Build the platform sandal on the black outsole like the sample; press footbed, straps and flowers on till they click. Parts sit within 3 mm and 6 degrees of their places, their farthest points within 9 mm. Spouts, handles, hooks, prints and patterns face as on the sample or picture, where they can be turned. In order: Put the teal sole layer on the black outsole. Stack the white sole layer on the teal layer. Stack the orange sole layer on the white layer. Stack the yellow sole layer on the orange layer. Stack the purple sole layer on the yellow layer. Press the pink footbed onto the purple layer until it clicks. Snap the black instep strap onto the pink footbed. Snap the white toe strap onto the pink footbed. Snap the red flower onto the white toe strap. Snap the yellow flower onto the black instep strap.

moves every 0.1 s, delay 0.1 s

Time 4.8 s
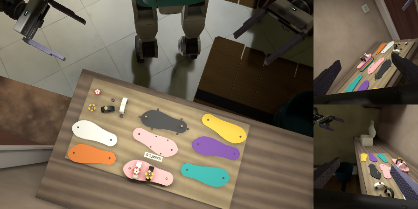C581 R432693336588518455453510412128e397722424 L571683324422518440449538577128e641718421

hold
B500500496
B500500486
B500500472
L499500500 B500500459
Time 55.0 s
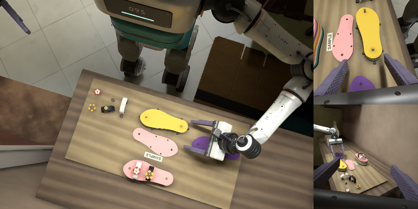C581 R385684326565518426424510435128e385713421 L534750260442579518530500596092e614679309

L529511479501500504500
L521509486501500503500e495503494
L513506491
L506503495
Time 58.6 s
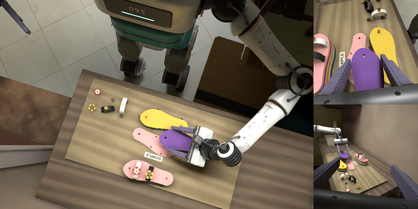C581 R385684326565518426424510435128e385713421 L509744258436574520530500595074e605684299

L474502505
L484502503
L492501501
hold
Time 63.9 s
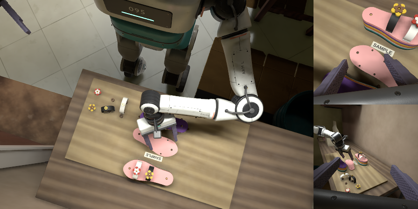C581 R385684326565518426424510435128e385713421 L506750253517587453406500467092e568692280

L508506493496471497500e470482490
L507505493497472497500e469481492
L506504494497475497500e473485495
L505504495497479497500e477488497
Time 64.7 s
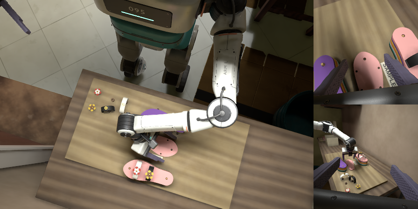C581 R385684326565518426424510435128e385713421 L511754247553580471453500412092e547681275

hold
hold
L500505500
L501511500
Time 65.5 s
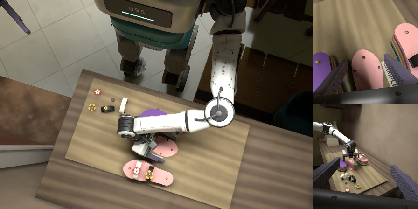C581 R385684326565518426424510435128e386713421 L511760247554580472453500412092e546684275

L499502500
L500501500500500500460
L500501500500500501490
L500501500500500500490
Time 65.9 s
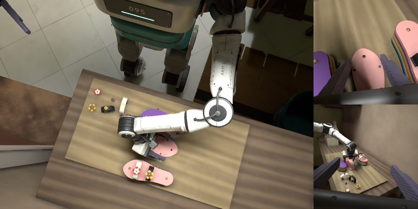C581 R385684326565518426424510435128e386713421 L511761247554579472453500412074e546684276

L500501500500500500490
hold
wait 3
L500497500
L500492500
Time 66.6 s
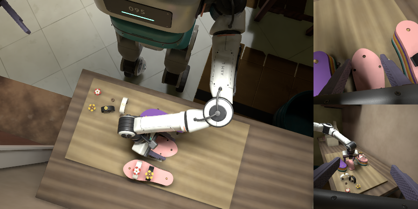C581 R385684326565518426424510435128e386713421 L511761247554579472453500412074e546684276

L500482499500502500500
L499475499500504500500
L499470499500507500500e508473495
L499468500500511500500e505460494
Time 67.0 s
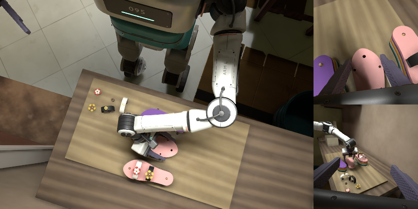C581 R385684326565518426424510435128e386713421 L511754247552580470450500413074e548681275

L498472500500516500500e509462497
Re501498500 L497479500501520500500e514474499
L496488499501524500500
L496495500500527499500
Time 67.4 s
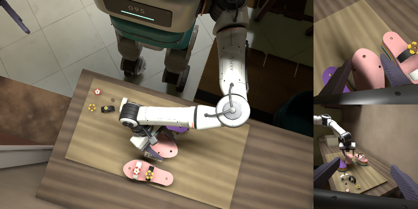C581 R385684326565518426424509435128e386712421 L510742247543580458431500428074e552666273

L495497500500529500500
L495500501501529500500
L495501501500528500500
L494501501500528500500
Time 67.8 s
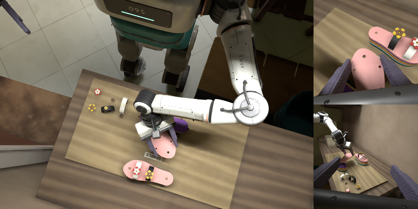C581 R385684326565518426424510435128e386713421 L508741247525580445409500458074e563662274

L493501502500529500500
L494501503501529500500
L494501504501529501500
L494501504500529501500
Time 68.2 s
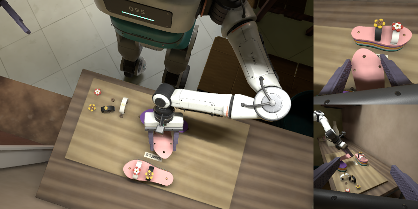C581 R385684326565518426424510435128e386713421 L505741248497580440400501506074e577660278

L494501504500529500500
L494501505500529500500e531495518
L495501506500529500500
L495501507501529500500e526500518
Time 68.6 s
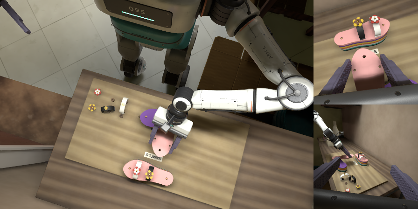C581 R385684326565518426424510435128e385713421 L503742250471580447413500548074e592659285

L496501507501529500500e521502516
L496502507500529500500e517500513
L496501507500528500500e509498508
L496500507500527500500e502494503
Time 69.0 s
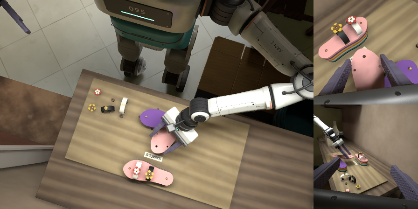C581 R386684326565518426424510435128e386713421 L501743253452580465441500581074e601659292

L497501506500526500500e499495500
L497501506499525500500e501507500
L498502507499525500500e499513498
L499503509500527500500e494513494
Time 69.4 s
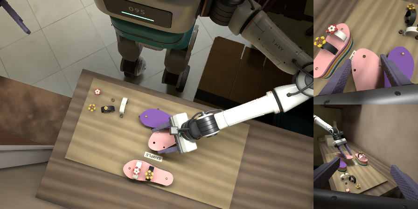C581 R385684326565518426424510435128e385713421 L499743255442580486476500597074e602659293

L498503509500528500500
L499503508500526500500
L499503507500521500500
L500502505500514500500
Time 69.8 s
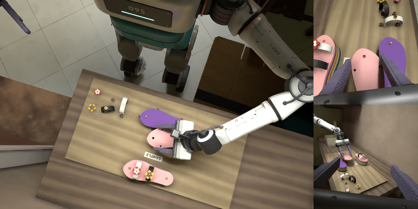C581 R385684326565518426424510435128e386713421 L499744258441580510516500599074e599664290

L500501503500508500500
hold
hold
hold
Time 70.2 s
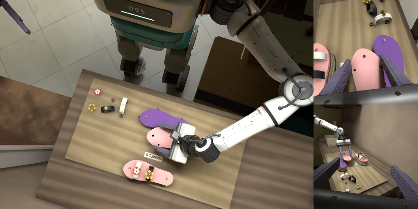C581 R385684326565518426424510435128e386713421 L499745260443580518529500596074e596666288

hold
L501500500
L501501500
hold
hold
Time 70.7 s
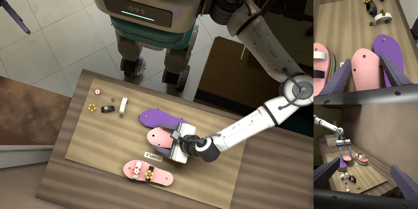C581 R385684326565518426424510435128e386713421 L499745260443580518529500596074e596666288

hold
L497500508
L494500517
L489500528
L486501536
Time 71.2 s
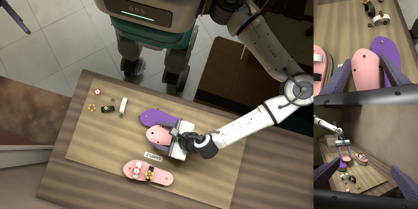C581 R385684326565518426424510435128e386713421 L498745262443580518529500596074e597666288

L487503535500500501500
L489505529
L494509517
L497511507e496501496
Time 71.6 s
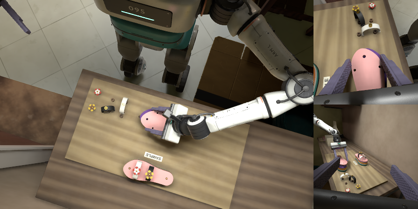C581 R385684326565518426424510435128e386713421 L493746276442580517529500596074e598665289

L500511501
L501511500
L501511500
L501513500
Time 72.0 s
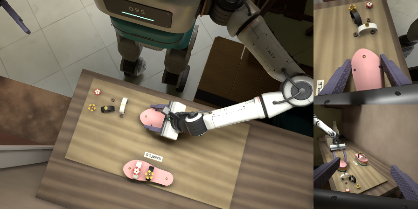C581 R385684326565518426424510435128e385713421 L491750279442579518529500596074e596666288

L501513500
hold
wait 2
L501510500
L501507500500500498514
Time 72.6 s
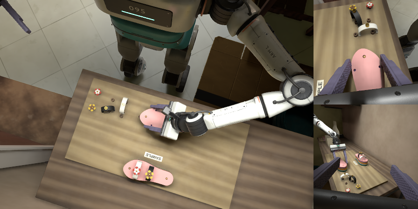C581 R386684327565518426424509435128e386713421 L491750279441579518529500596074e596666288

L501504500
L501501500
L501500500
hold
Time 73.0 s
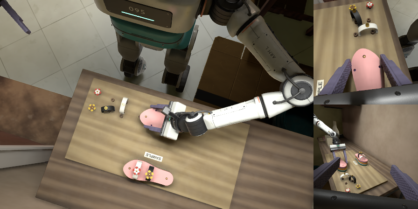C581 R385684326565518426424510435128e385713421 L492750279442579518529500596082e597666288

hold
hold
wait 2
L499497500
L498493500500499500478
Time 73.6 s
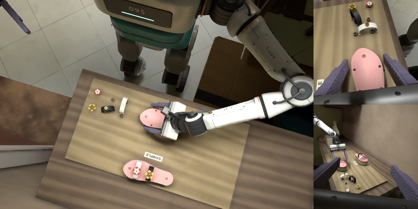C581 R385684326565518426424510435128e385713421 L492750279442580518529500596088e596666288

L495490500500494501500
L491490500500489500500
L487492501500485499500
L483493501499481500500
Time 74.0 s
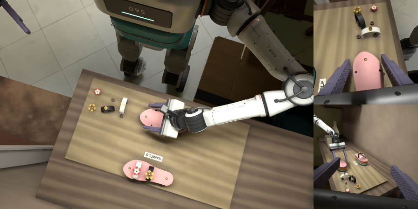C581 R386684326565518426424510435128e385713421 L490746279441580513521500598066e596663288

L482494501500480500500
L483496502501480500500
L484498501500480500500
L482499501500477500500
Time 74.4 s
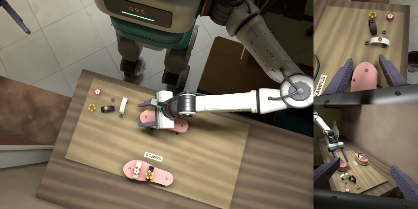C581 R385684326565518426424510435128e385713421 L482744280440580495493500600066e591660285

L479498500500473500500
L477498500499471501500
L477497500499471501500
L478497501500471501500e443522486
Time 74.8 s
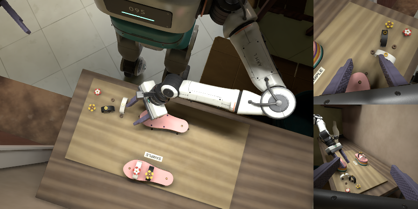C581 R385684326565518426424510435128e385713421 L473743281447580473456501590066e579670279

L479498501500470501500e437516489
L480499502500470500500
L481499503500471500500
L481500504500472500500e436513508
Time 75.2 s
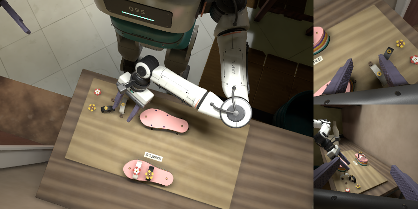C581 R386684326565518426424510435128e386713421 L465742281460580455425500567066e553678274

L481501504500472500500e435497511
L481502505500471500500e436484514
L481504505500472500500e440481519
L483505505500475500500e451490521
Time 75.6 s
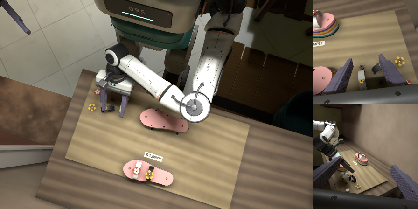C581 R385684326565518426424510435128e385713421 L455743283486580442403500523066e525678279

L486506505500478500500e463504521
L490506505500484500500e475509517
L493503503500490501500
L496502501500495501500
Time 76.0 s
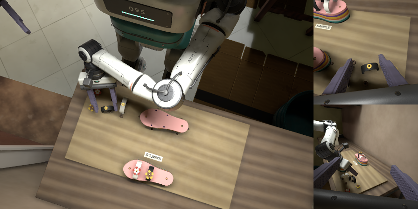C581 R385684326565518426424510435128e386713421 L449745285505580440400501492066e507678287

hold
L500500500500500500500
hold
hold
L500505499
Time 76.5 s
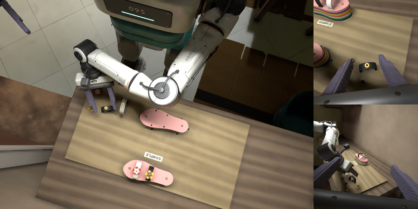C581 R385684326565518426424510435128e386713421 L448745286509580441401500485066e506679289

L500511499
L500519500
L500525501
L500523500
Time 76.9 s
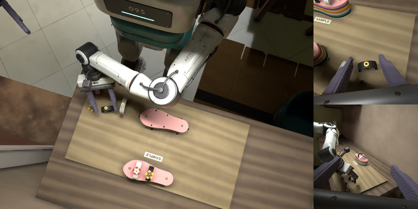C581 R385684326565518426424510435128e386713421 L448752286509580440401500485066e506681289

L500518500500500500460
L500512500500500500460
L500507501500501500460
L500503500
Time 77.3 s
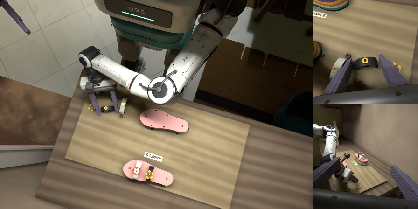C581 R385684326565518426424510435128e386713421 L448759286509580440401500485066e505685291

L500501500500500500460
L500501500500500500490
L500501500500500500490
L500501500500500500490
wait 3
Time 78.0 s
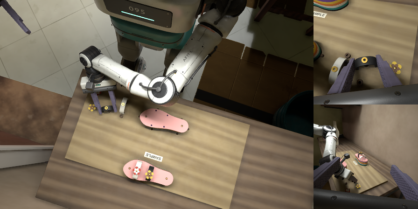C581 R386684326565518426424510435128e386713421 L448759286509579440401500486052e505685291

L500497500
L500492499
L502484499501502501500
L505478499502505501500
L511474497504511500500
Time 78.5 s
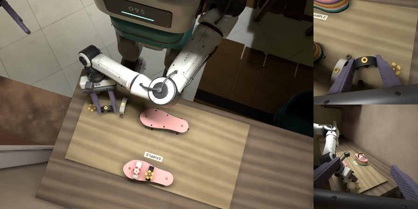C581 R385684326565518426424510435128e386713421 L448755286508580440401500487052e506683289

L516475496505516499500
L521480495506521499500
L524486495507524499500
L527491495508526498500
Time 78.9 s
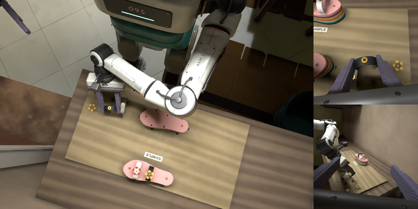C581 R385684326565518426424510435128e386713421 L453746285497583445400500506052e520675280

L528495494507527497500
L528497494505527497500
L528497495504528497500
L529497495503528498500e562486502
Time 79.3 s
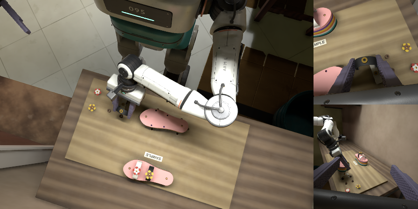C581 R385684326565518426424510435128e386713421 L467742282478589460413500549052e547669273

L529499494502528499500e561487509
L529499494500528500500e559490514
L529499494499528501500
L529500494499528502500
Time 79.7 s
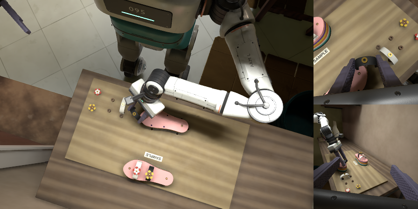C581 R385684326565518426424510435128e386713421 L478741280467590473437500578052e574663277

L529500495499528503500
L528500495499527504500
L527500495498526505500
L526501496499526506500
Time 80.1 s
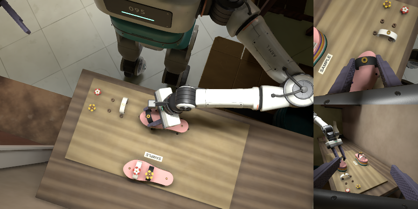C581 R385684326565518426424510435128e386713421 L492741277453588491479499598052e596662288

L525503497500525507500
L522504497500522506500
L519505498500519505500
L514506500500514504500
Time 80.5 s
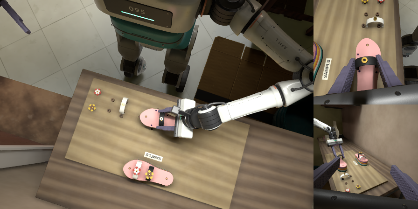C581 R386684326565518426424510435128e386713421 L503742275444583508514500599052e607665298

L508505500500509503500
L503503500
L501501500500502500500
hold
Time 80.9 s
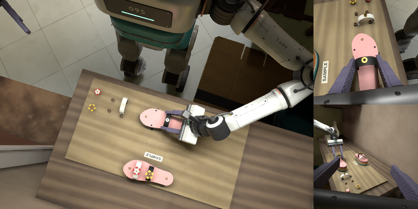C581 R386684326565518426424510435128e386713421 L507744275442580517529500596052e608667299

hold
hold
L498502501
L497505502500500501500
L497506501
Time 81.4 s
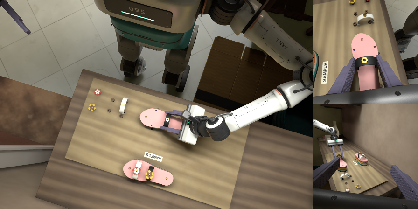C581 R385684326565518426424510435128e386713421 L507744275443580517529500596052e608667299

L498505500
L499505500
L500506500
L500506500
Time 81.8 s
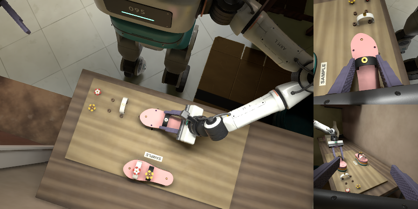C581 R385684326565518426424510435128e386713421 L506747275442580517530501596052e608668298

L500506500
hold
hold
L500502500500500500514
L500500500
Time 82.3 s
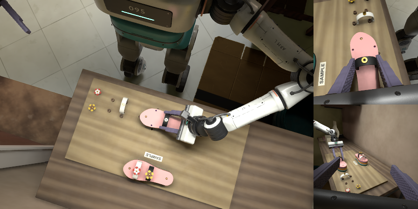C581 R386684326565518426424510435128e386713421 L506748276442579517529501596052e607669298

hold
hold
L500499500
hold
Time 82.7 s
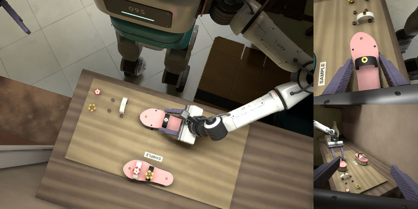C581 R385684326565518426424510435128e386713421 L506748276442579517529501596066e607669298

hold
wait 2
L500497500
L500492500e501493500
L498485501e500492500
